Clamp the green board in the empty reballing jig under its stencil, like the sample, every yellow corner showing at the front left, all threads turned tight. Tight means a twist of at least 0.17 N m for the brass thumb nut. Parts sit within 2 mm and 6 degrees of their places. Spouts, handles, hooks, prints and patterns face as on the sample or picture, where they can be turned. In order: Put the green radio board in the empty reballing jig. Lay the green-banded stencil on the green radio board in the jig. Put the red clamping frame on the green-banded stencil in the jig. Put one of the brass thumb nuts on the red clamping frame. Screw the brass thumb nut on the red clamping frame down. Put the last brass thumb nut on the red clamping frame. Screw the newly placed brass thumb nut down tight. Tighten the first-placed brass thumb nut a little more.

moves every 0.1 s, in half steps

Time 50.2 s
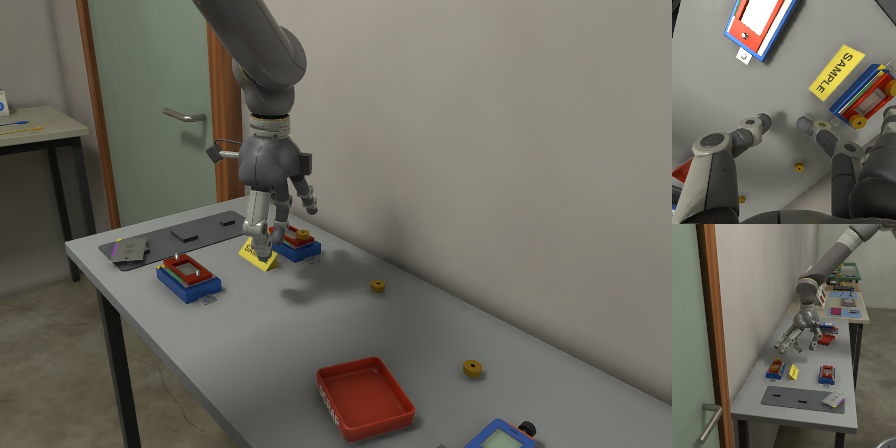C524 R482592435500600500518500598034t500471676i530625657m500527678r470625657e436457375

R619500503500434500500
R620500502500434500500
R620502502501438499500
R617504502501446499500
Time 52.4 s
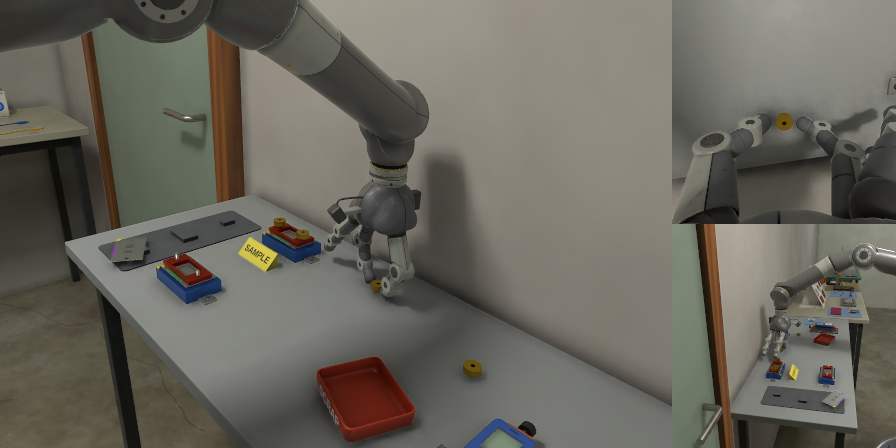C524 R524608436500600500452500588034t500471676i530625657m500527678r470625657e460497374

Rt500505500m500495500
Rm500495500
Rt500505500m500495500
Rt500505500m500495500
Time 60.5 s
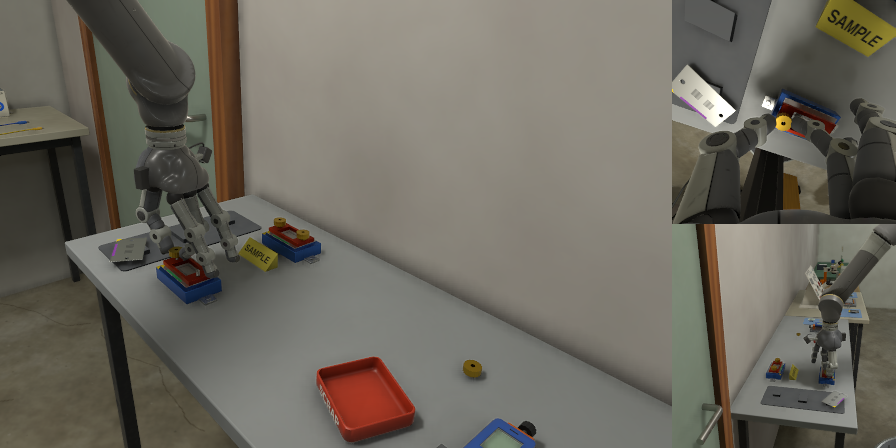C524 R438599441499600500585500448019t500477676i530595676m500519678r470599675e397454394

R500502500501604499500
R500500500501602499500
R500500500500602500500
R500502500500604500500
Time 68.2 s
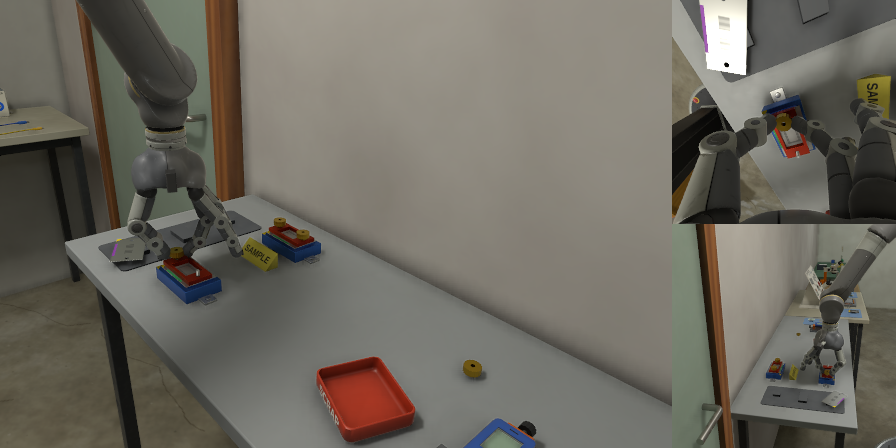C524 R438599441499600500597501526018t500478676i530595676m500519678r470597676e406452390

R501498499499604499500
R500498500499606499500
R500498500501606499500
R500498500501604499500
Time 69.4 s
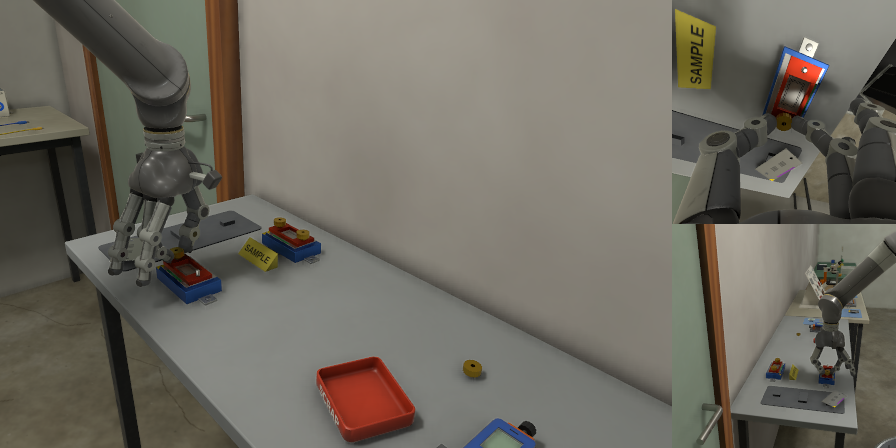C524 R437599441500600500444500417018t500478675i530595676m500519678r470597676e377462402

R501498501500566500500
R503498500500536500500
hold
hold
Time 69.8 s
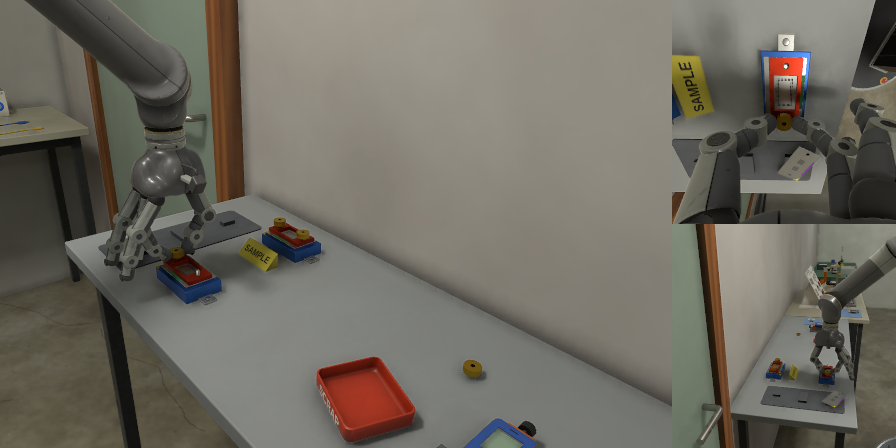C524 R437600441500600500426500433018t500478675i530595676m500520678r470597676e373466404

R500498500499494499500t500508497m500486495
R500498500499490499500t500503499m500495498
R501498499500488500500t500499500m500501500
R501498499500484500500t500498500m500502500
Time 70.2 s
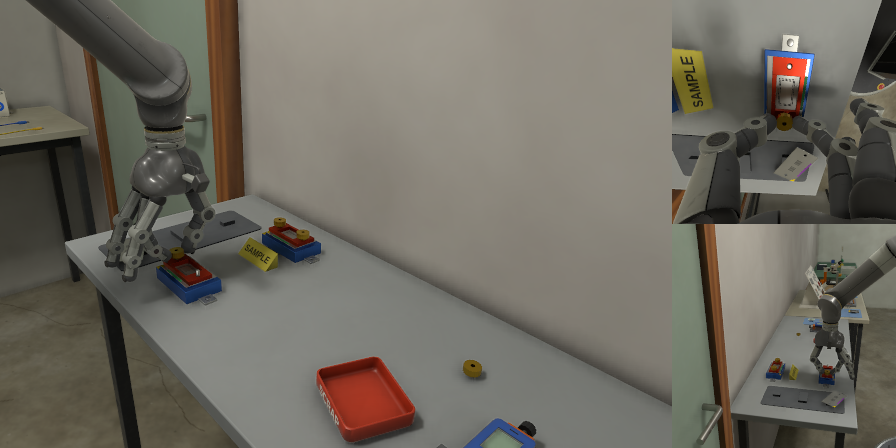C524 R438599441500600500431500428021t500477676i530595676m500521678r470597676e373465403

R501500499500468500500t500496500m500503500
R500500500500448500500
R499500499500424500500t500498500
R500500497500404500500t500499500i500511494m500501500r500510494
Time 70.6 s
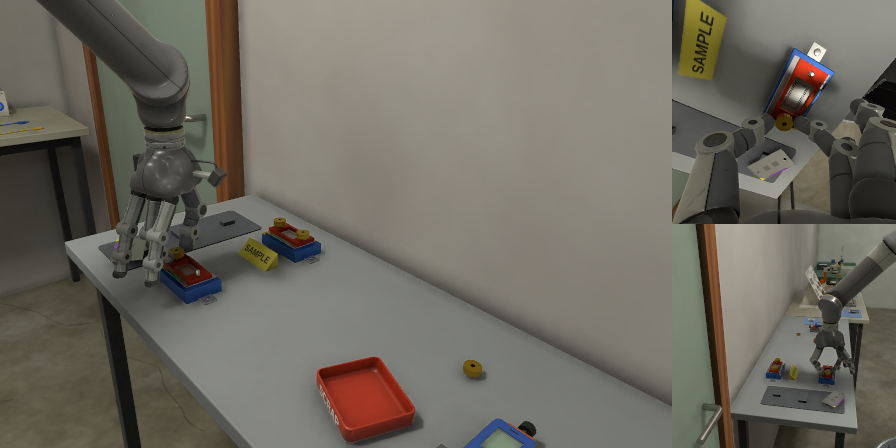C524 R438599441500600500472500404027t500474676i530595676m500524678r470597676e378462401

R501498499500396500500t500499500i500517491r500516490
R500500500499396501500i500517490r500520487
R500500500499396501500i500515490r500516489
R500500500501394501500i500513490r500512491
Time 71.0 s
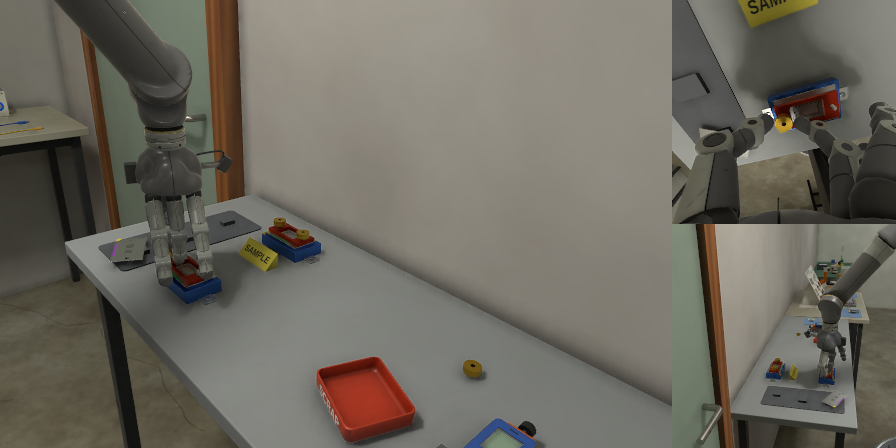C524 R438599441500600500550500414028t500473676i530616664m500524678r470619662e388457398

R500498500501394501500i500510492
R501498499500394500500i500507495r500504497
R500500500500396500500r500502498
R500500500499396501500
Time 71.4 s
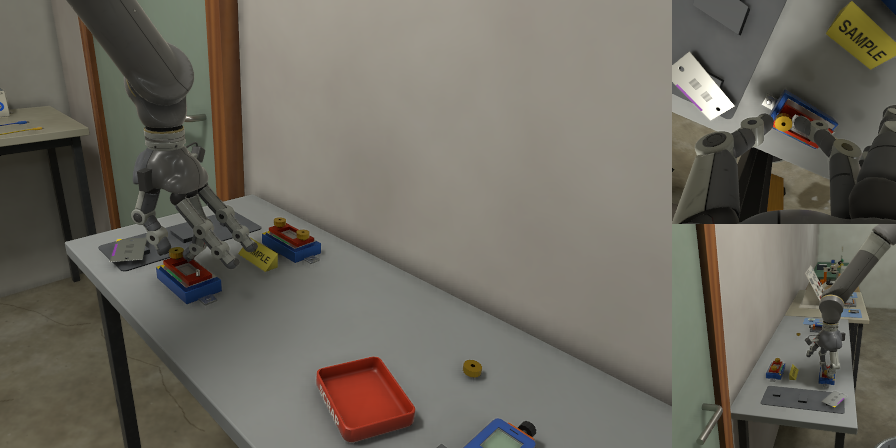C524 R438599441500600500598500478028t500473676i530625657m500524678r470623659e398453393

R500500500499396501500r500502498
R500500500501396501500
R500500500501394501500
R500498500500394500500
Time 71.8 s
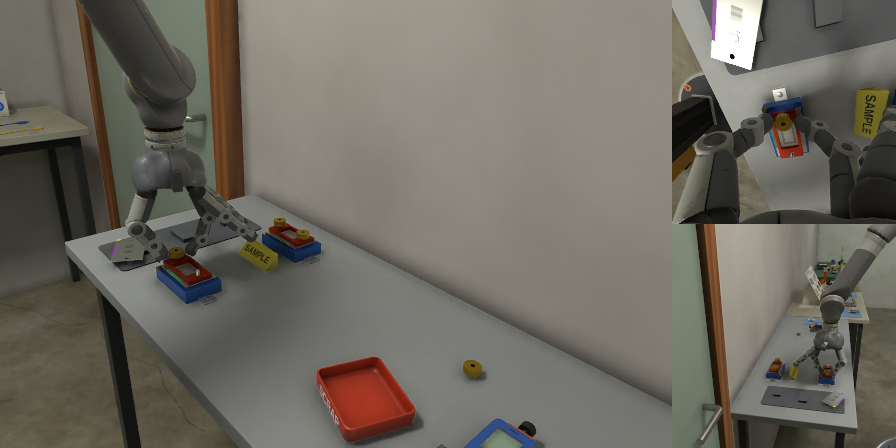C524 R438599441500600500582500557028t500473676i530625657m500524678r470623659e408452389

R500498500500396500500
R499500499500396500500
R500500497499396501500
R501500499499396501500
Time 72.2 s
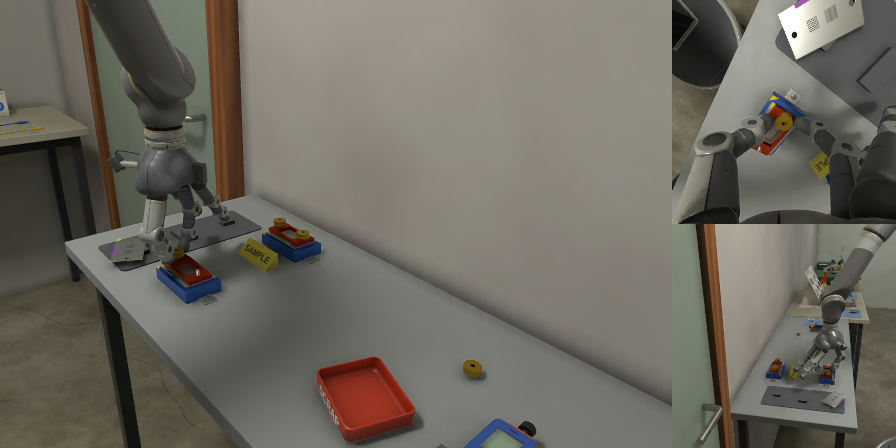C524 R437599441500600500525500597028t500473676i530625657m500524678r470623658e416452385

R500500500500396500500
R500500500500396500500
R500500500500394500500
R500500500500394500500
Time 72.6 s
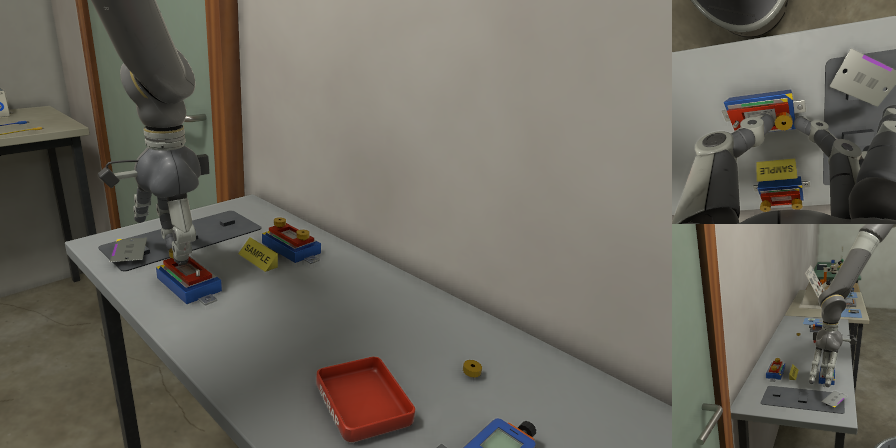C524 R438599441500600500437500578028t500473676i530625657m500524678r470623658e425453381

R499500499500396500500
R499500499499396501500
R500500500499396501500
R501500501501396501500
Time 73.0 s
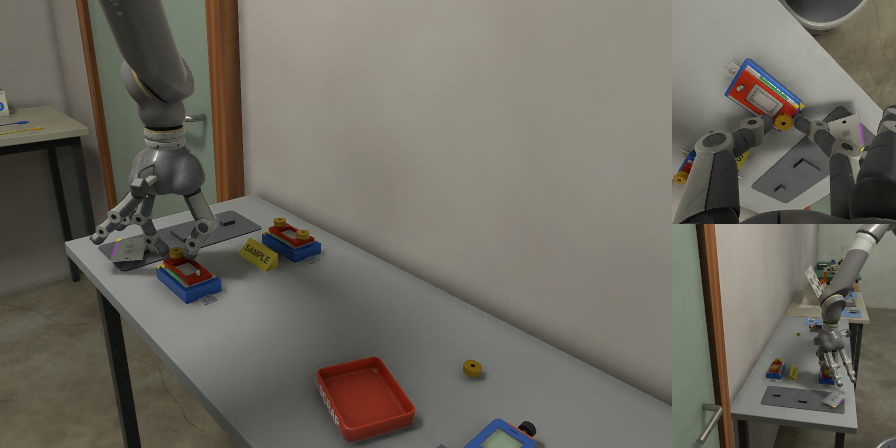C524 R437599441500600500400500508028t500473676i530625657m500524678r470623658e432455377

R501500499501394501500
R500500497500394500500
R500500500500396500500
R500502500500398500500
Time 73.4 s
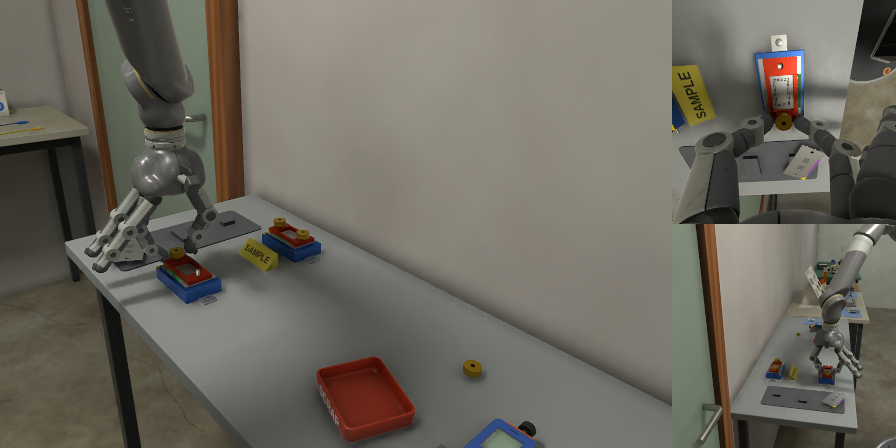C524 R437599441500600500420500440028t500473676i530625657m500524678r470623658e440458373

R500500500500414500500
R499500499500434500500
R500500500500464500500
hold
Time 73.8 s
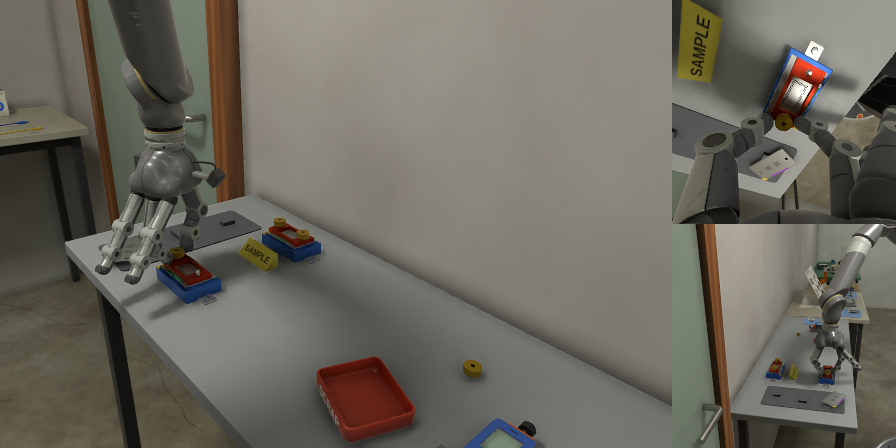C524 R438599441500600500460500409028t500473676i530625657m500524678r470623658e443461371

R500500500500500500500
hold
Rt500504500m500495499r500502498
R500498500500504500500t500505500m500494499
R500498500500508500500
R500500500500512500500t500499500m500499500r500502498
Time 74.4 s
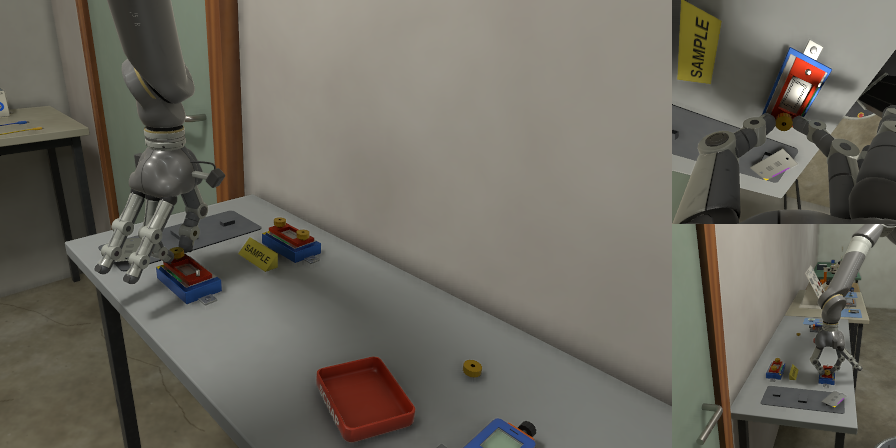C524 R438599441500600500457500410022t500476676i530625657m500521678r470623659e443460372

R500500500500516500500t500507498i500498502m500488496r500500499
R500500500500530500500t500515494i500494505m500477490r500497502
R500500500500550500500t500521491i500493506m500469485r500494505
R500498500500576500500t500519492i500492506m500471486r500494505
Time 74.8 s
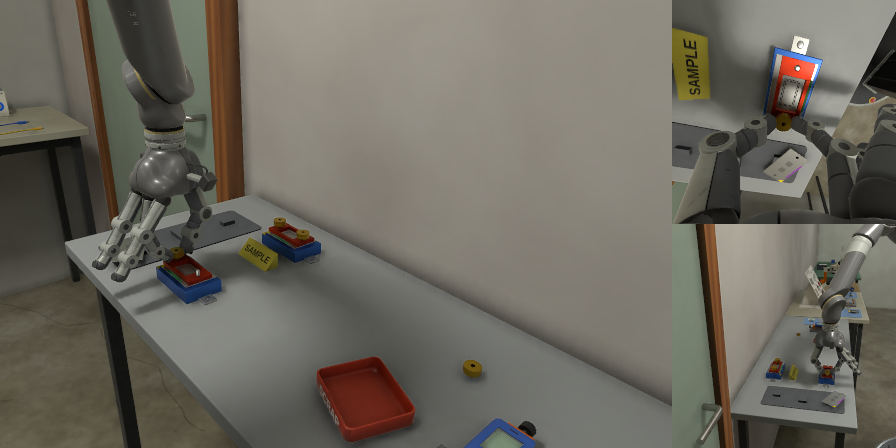C524 R438600441500600500436500423017t500478675i530620661m500519677r470615665e442460373

R500498500501596499500t500519492i500492506m500470486r500495503e466482515
R500498500501604499500i500492506r500496503
R500498500500606500500i500492505r500496502
R500498500500606500500i500492505r500494504
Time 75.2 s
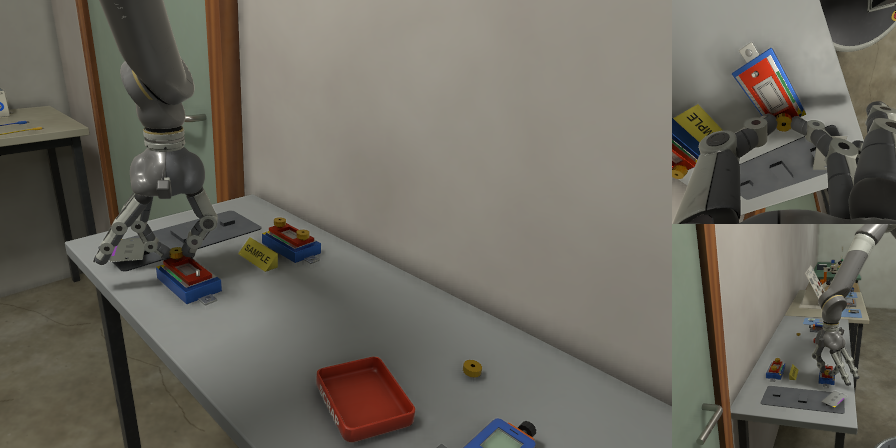C524 R437600441500600500400500490017t500479675i530610668m500519677r470610669e435456376

R500498500500606500500i500492505r500496503
R500498500500604500500i500492505r500495503
R501498501500604500500r500498501
R501498501500606500500r500500499
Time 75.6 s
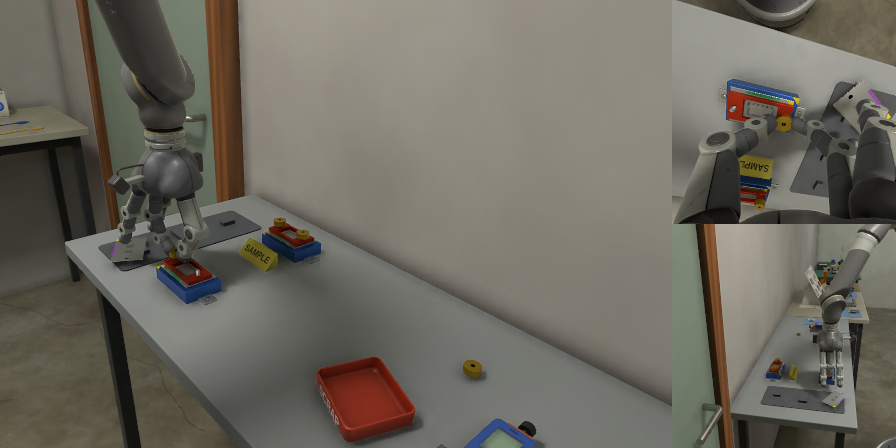C524 R437600441500600500425500566017t500479675i530601674m500518677r470604673e428454379

R500498500499606499500t500519492r500499500
R500498500499606499500r500497502
R500498500500606500500r500494503
R501498499500604500500
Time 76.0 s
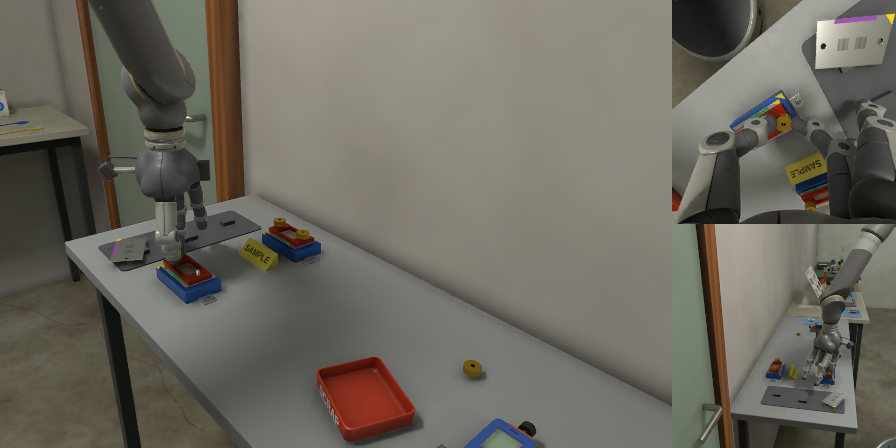C524 R437600441500600500497500600017t500479675i530600675m500518677r470601674e420452383

R501498499500604500500r500498501
R500498500500606500500r500498501
R501498499499606499500
R501498499499606499500
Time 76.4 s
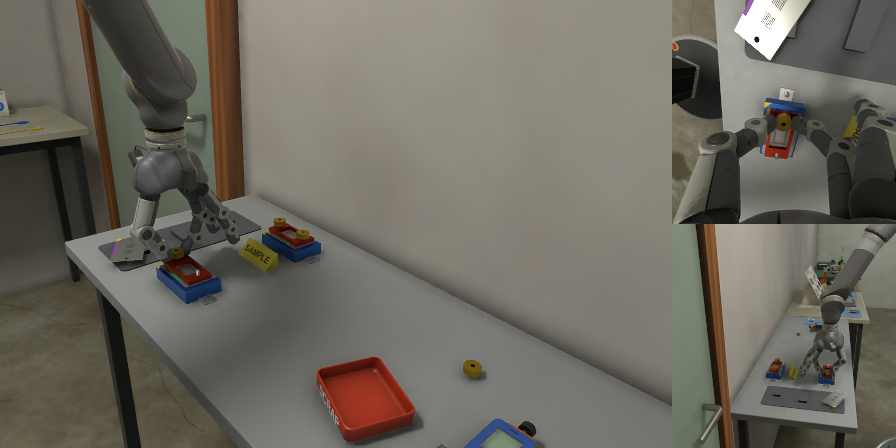C524 R438600441500600500564500577017t500479675i530600675m500518677r470598675e412452387

R500498500500604500500
R501498499500604500500e454502519
R501498499500606500500
R500498500499606499500
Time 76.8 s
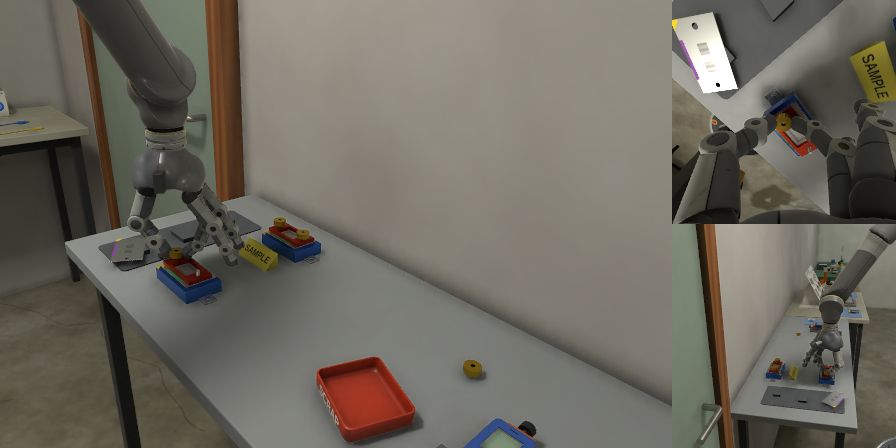C524 R438600441500600500600500496017t500478675i530600675m500518677r470597676e402453392

R500498500500604500500
R500498500501604499500
R500498500500606500500
R500498500500606500500
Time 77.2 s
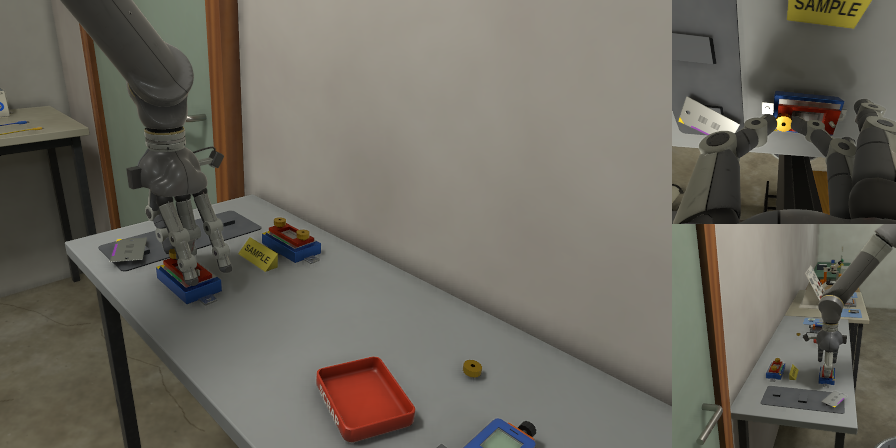C524 R438600441500600500565500424017t500479675i530600675m500518677r470597676e393455396

R500498500499604499500
R500498500499604499500
R500498500500606500500
R500498500501606499500
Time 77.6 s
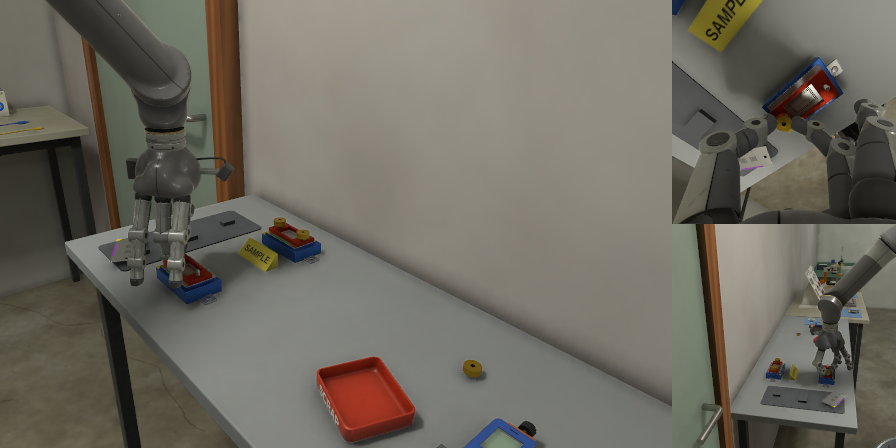C524 R437600441500600500488500401017t500479675i530600675m500519677r470597676e382460400

R500498500501602499500
R500496500500586500500
R500498500500566500500
R500498500500536500500
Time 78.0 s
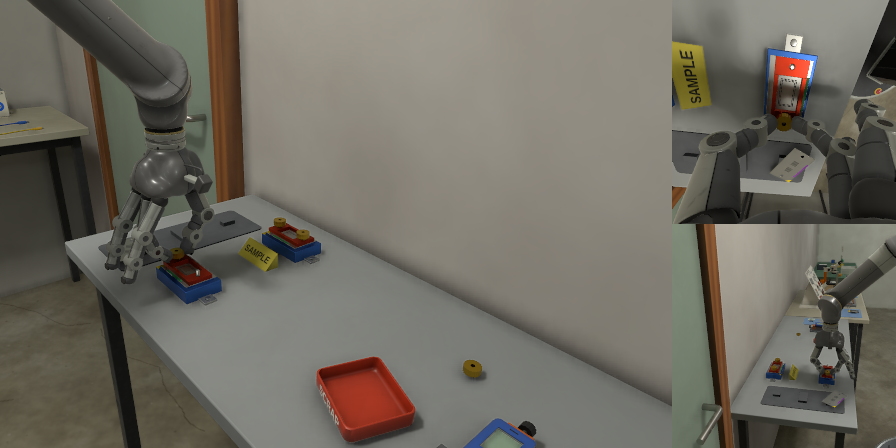C524 R437600441500600500429500429017t500479675i530600675m500519677r470597676e374465403

hold
R500498500500500500500
hold
Rt500514494m500477490r500499500
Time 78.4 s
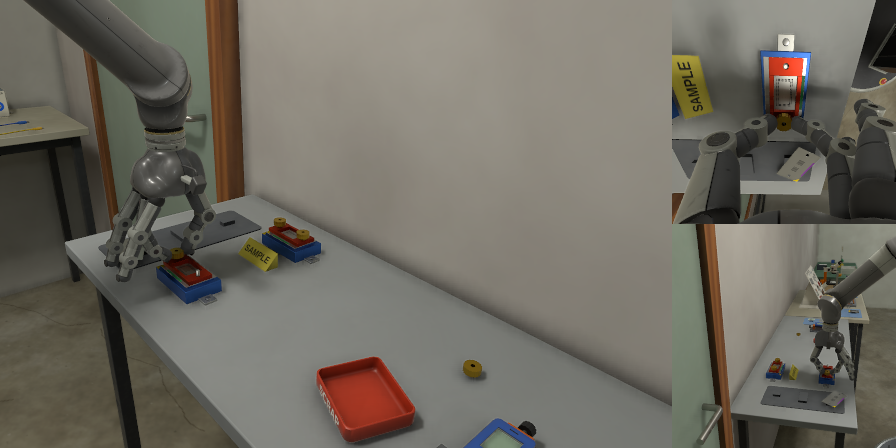C524 R437600441500600500426500433017t500479675i530600675m500519677r470597676e373466404

R500496500500496500500t500505498m500492497
R500496500500492500500t500499500m500501500r500501500
R500498500501488499500t500498500m500502500r500501500
R500498500501484499500t500497500m500502500
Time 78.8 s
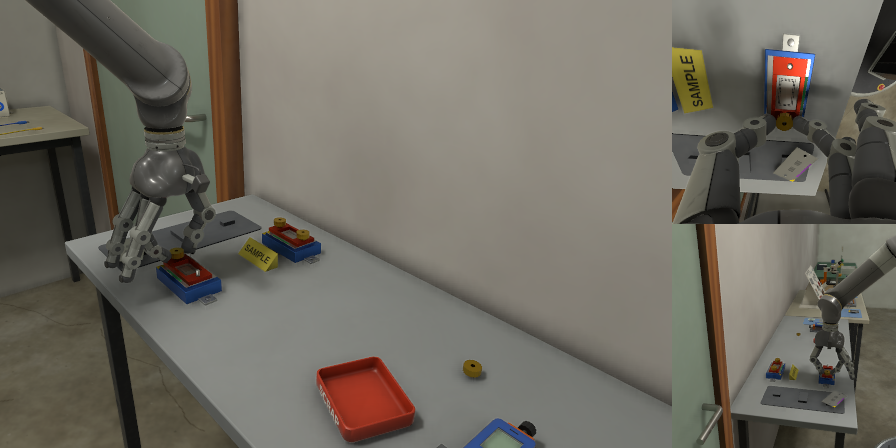C524 R437600441500600500430500429022t500477675i530600675m500522678r470597676e374465403

R501498499500470500500
R501500499499450501500
R500502497500424500500
R501500499500404500500m500500499
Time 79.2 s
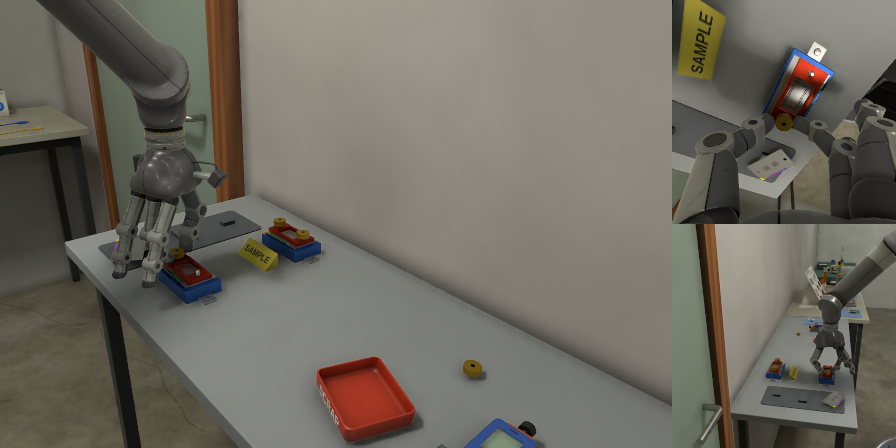C524 R437600441500600500472500404025t500475675i530600675m500523678r470597676e379462401

R500498500500396500500i500503498m500501500r500503498
R500500500500394500500t500499500i500514491r500514491
R501500499500394500500i500515491r500520487
R500498500500396500500i500515490m500501500r500518488
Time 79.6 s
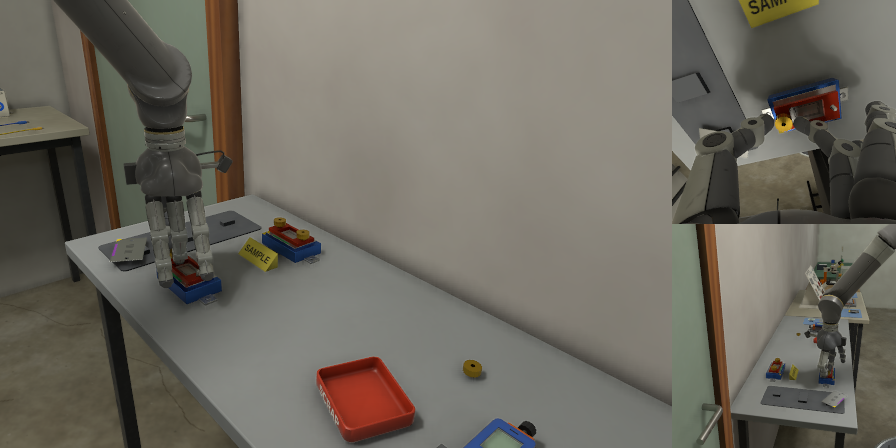C524 R438600441500600500551500414026t500474675i530613667m500523678r470612666e389457397

R500500500499396501500i500512491m500501500r500513490
R500500500499394501500i500508493m500501500r500508494
R500500500501394501500t500499500i500506495r500506496
R500498500501396501500
